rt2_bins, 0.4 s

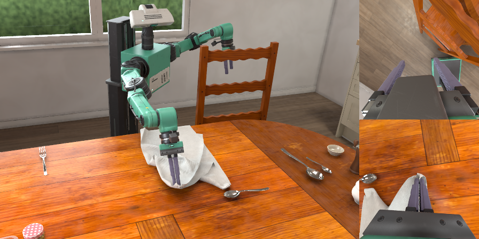R 539 -664 817, 38 -38 -84, -83 -55 -13, 2. L 404 329 917, 17 5 -99, 0 -100 -5, 80. Camera 937 -1568 1552, -36 82 -45, 91 42 4

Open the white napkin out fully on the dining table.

0 77 69 122 109 127 116 255 128 128 128 128 128 128 0
